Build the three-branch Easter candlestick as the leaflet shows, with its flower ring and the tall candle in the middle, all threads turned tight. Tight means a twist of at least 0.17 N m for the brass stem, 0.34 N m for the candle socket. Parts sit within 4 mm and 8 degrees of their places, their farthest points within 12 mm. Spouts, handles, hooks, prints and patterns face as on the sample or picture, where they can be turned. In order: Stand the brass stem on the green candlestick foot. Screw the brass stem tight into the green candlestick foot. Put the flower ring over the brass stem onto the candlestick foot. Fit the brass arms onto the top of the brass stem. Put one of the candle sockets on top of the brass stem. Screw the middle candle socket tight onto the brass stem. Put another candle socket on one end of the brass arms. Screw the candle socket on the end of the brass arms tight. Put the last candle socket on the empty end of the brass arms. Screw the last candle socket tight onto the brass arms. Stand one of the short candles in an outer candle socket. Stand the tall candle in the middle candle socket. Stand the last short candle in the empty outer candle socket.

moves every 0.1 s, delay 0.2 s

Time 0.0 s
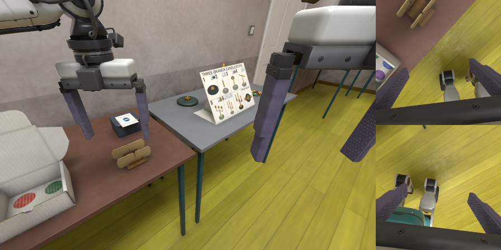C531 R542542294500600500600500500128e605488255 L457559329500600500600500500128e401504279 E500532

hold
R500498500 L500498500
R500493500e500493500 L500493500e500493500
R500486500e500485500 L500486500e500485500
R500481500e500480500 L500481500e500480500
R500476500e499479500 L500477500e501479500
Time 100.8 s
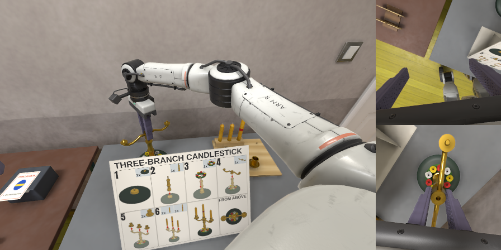C536 R458609373500600500437500578029e522536335 L404558282500600500579500562128e391502209 E462537

R500503500
R500503500
R500504500
R501504500
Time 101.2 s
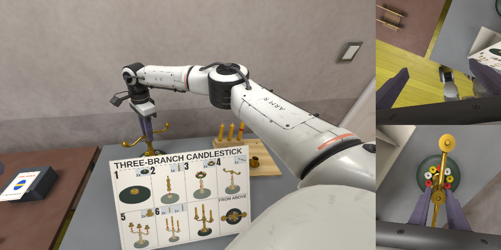C536 R458611374500600500437500578029e522537335 L404558282500600500579500562128e391502209 E462537

R501502500
hold
R500499500
hold
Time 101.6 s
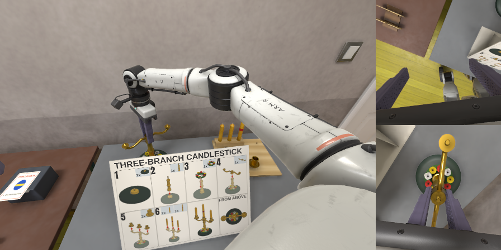C536 R458613374500600500437500578029e522538335 L404558282500600500579500562128e391502209 E462537

hold
R500500500500500500521
hold
R500499500
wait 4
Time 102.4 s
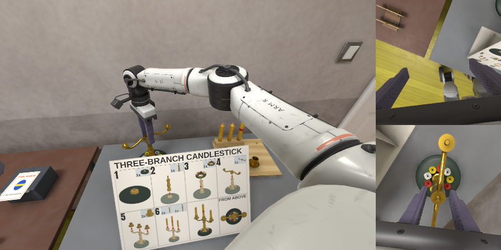C536 R458612374500600500437500578050e522538335 L404558282500600500579500562128e391502209 E462537

hold
hold
hold
R500501500
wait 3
R500490499
R501478499500500500496
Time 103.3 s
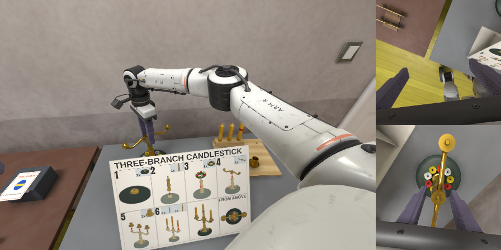C536 R458613374500600500437500578050e522538335 L404558282500600500579500562128e391502209 E462537

R507468500500499500500
R517465500500498500500
R536477499500493500500
R553493498499487500500
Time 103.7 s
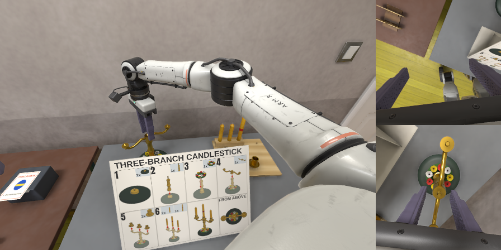C536 R460602374500600500437500577046e527532336 L404558282500600500579500562128e391502209 E462537

R560503498499479500500
R560507498499472499500
R560510497499467499500
R560512497499464499500
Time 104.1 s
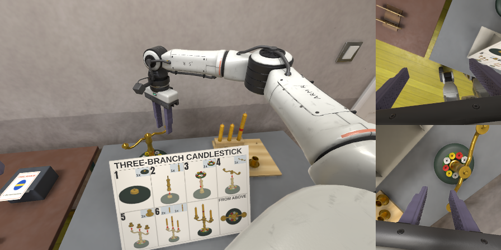C536 R482599373499600501419499559046e553531340 L404558282500600500579500562128e391502209 E462537

R559514498500463500500
R558515498500463500500
R558516498499463499500
R558516498499463499500
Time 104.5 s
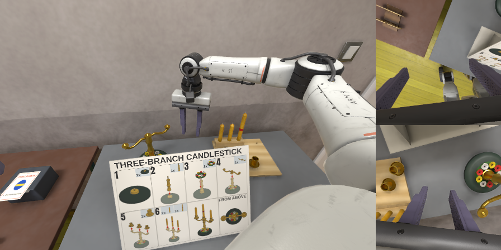C536 R509605372499600501400499509046e578535335 L404558282500600500579500562128e391502209 E462537

R557517498500463499500
R557518498500462499500
R556519498499462500500
R556521498499463500500
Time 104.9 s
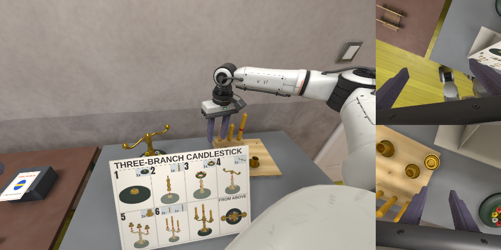C536 R534612371500600501411500454046e597540325 L404558282500600500579500562128e391502209 E462537

R556523498500463499500
R553524498500463500500
R548525498500466500500
R541526499500470499500
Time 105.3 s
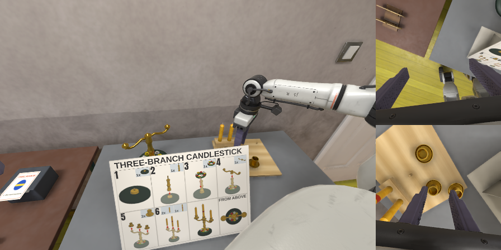C536 R559622370500600500450500413046e609542313 L404558282500600500579500562128e391502209 E462537

R528523499500478499500
R515518500500485500500
R506510500500492500500
hold
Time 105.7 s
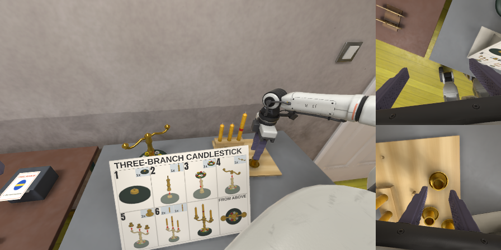C536 R575632369500600500488500401046e612543309 L404558282500600500579500562128e391502209 E462537

hold
hold
hold
hold
hold
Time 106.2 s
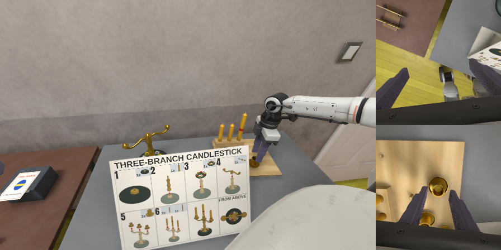C536 R575634370500600500492500400046e612543309 L404558282500600500579500562128e391502209 E462537

R499500500
hold
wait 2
R501505500
R501511500
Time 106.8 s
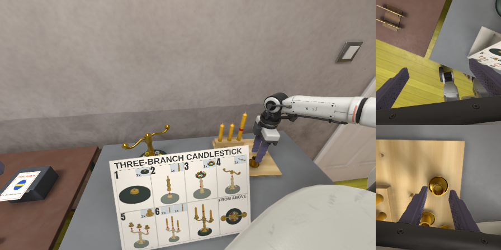C536 R575634370500600500492500400046e612543309 L404558282500600500579500562128e391502209 E462537

R500517500
R500520500
R500517500501500500500
R500512500
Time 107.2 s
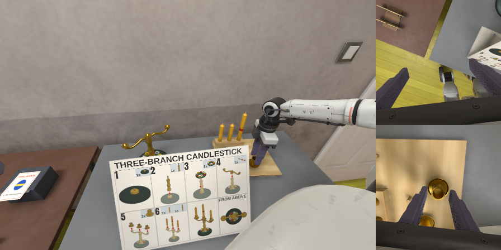C536 R575641370500600499492500400046e611543311 L404558282500600500579500562128e391502209 E462537

R500506500
hold
hold
R500500500500500500460
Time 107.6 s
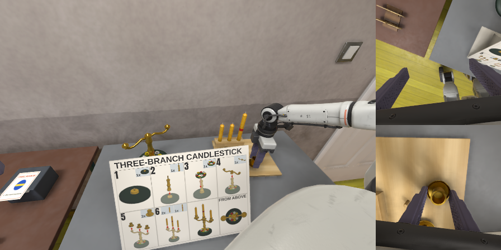C536 R575644370500600500492500400046e610543312 L404558282500600500579500562128e391502209 E462537

R500500500500500500460
R500500500500500500460
hold
R500500500500500500460
R500500500500500500490
R500500500500500500490
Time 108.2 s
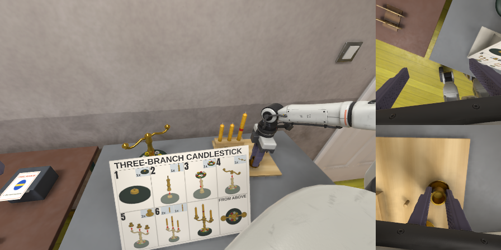C536 R575644370500600500492500400028e610543312 L404558282500600500579500562128e391502209 E462537

R500500500500500500490
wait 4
R500489500
R497477501
R485468503500496500500
R471464505500491500500
R458464507499484500500
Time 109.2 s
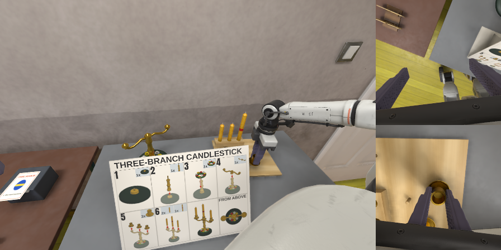C536 R574637370500600500493500400028e611543311 L404558282500600500579500562128e391502209 E462537

R450467509499477500500
R446471509500469500500
R445473509500463500500
R444474509500461500500e466493528 Le500500500
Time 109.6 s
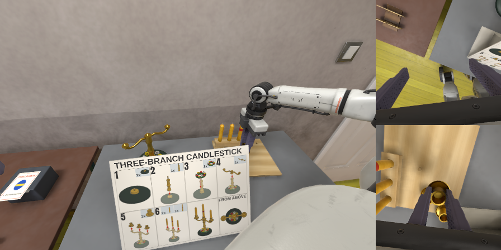C536 R555622373500600500522500402028e603542320 L404558282500600500579500562128e391502209 E462537

R443476509500461500500e461490527
R443477508500461501500
R443478508500460501500
R442479508500460500500
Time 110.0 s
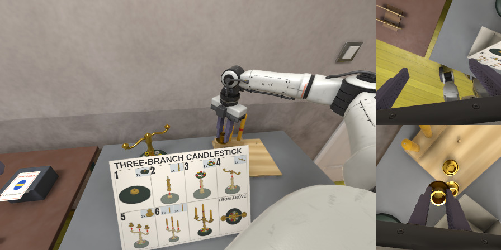C536 R530611377500600500573500432028e586539332 L404558282500600500579500562128e391502209 E462537

R441480507501461500500
R441480506501461501500
R441481505500460501500
R440483504500460500500
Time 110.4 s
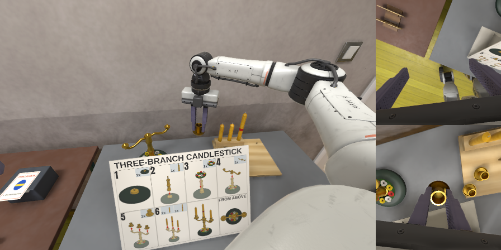C536 R504602380500600500599500486028e564535339 L404558282500600500579500562128e391502209 E462537

R440486503501461500500
R444489500501464500500
R450492498501468501500
R462497495501475501500
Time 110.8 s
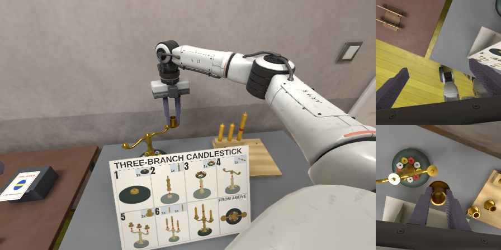C536 R478595381500600499589500545028e536533339 L404558282500600500579500562128e391502209 E462537

R476502494501484500500
R489502496501492500500
hold
R500500500
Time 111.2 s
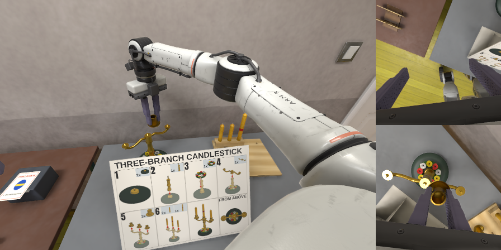C536 R463594379500600500570500571028e524533335 L404558282500600500579500562128e391502209 E462537

hold
R499500500
R496500496
R493501492
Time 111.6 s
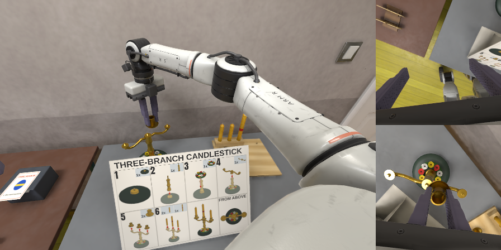C536 R463594379500600500570500572028e524533335 L404558282500600500579500562128e391502209 E462537

R490503490
R489506490
R492508492
R496508495
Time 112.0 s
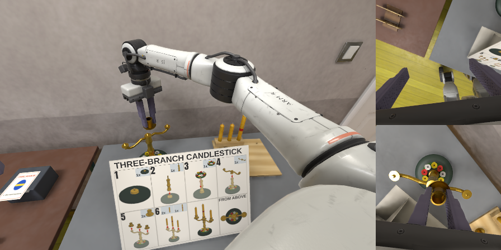C536 R459595375500600500570500572028e522534335 L404558282500600500579500562128e391502209 E462537

R498506498
R500504500
R500503500
R500503500
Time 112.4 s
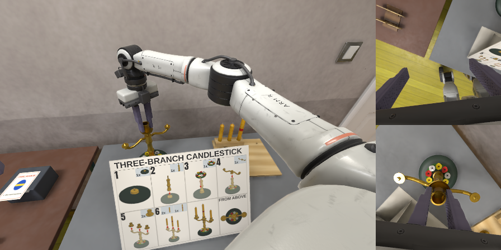C536 R457598374500600500570500572028e522535335 L404558282500600500579500562128e391502209 E462537

R500504500
R500504500
R500504500
R500504500
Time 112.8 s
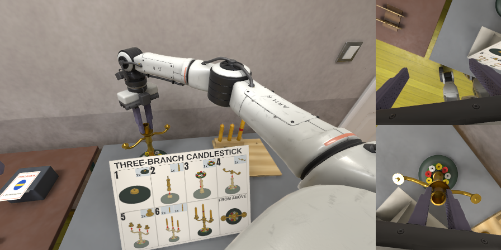C536 R458600374500600500570500572028e522536335 L404558282500600500579500562128e391502209 E462537

R500504500
R500504500
hold
R499502501
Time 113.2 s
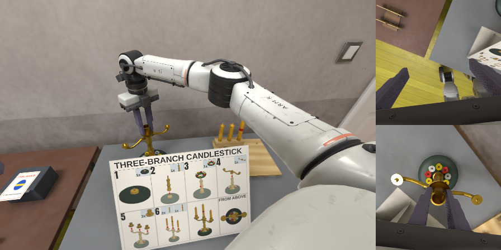C536 R458602374500600500570500572028e522537335 L404558282500600500579500562128e391502209 E462537

hold
hold
R499502501500523500500
R499502501500546500500
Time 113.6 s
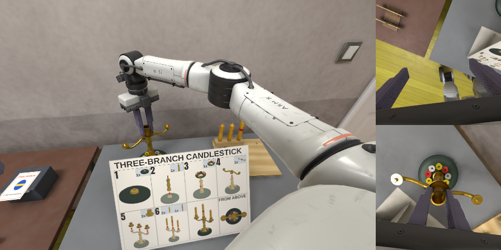C536 R458602374500600500570500572028e522537335 L404558282500600500579500562128e391502209 E462537

R499502501500553500500e500497499
R499502501500554500500
R499502501500555500500
R500502501500555500500
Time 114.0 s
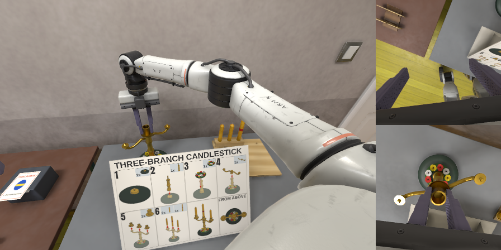C536 R458602374500600500600500506028e521536335 L404558282500600500579500562128e391502209 E462537

R500502501500555500500
R500502501500555500500
R500502501501555500500
R500502501501555500500
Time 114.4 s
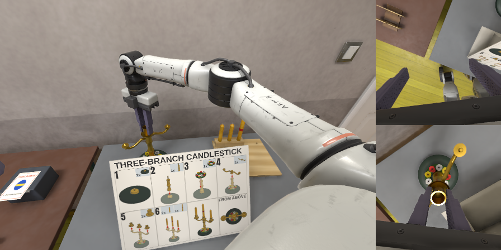C536 R458602374500600500571500430028e522536335 L404558282500600500579500562128e391502209 E462537

R500502501500555500500
R500502501500555500500
R500503501501555500500
R500503500500555500500
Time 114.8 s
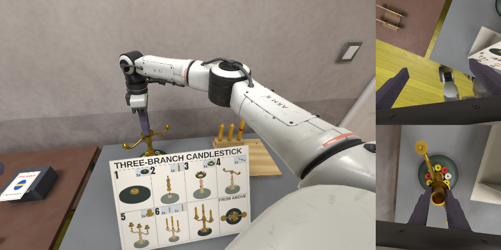C536 R458602374500600500497500400028e522536335 L404558282500600500579500562128e391502209 E462537

R500503500500555500500
R500503500500554500500
R500503500500554500500
R500503500500555499500e500496498
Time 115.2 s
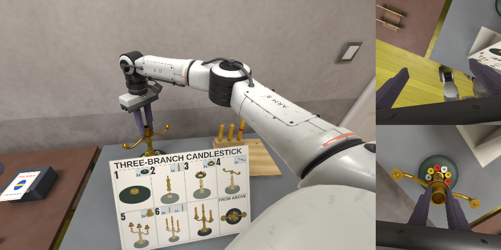C536 R458602374500600500424499435028e522535335 L404558282500600500579500562128e391502209 E462537

R500503500500555500500
R500503500500555500500
R500502500500555499500
R499502500500555499500
